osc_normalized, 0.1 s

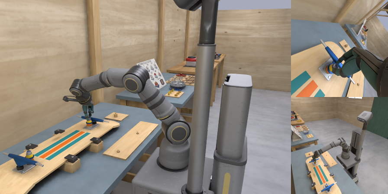R 543 -59 112, 0 0 -100, 17 -99 0, 8, tips 13 24 104, 14 52 106, 5 38 53. Base. Camera -159 841 559, 37 -88 -29, -92 -39 1

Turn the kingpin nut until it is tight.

[0.000, 0.000, 0.000, -0.001, 0.003, 0.315, 0.61, 0.000, -0.009, 0.000, -0.003, 0.012, -0.001, 0.000, -0.003, 0.019, 0.000, 0.000, 0.000]
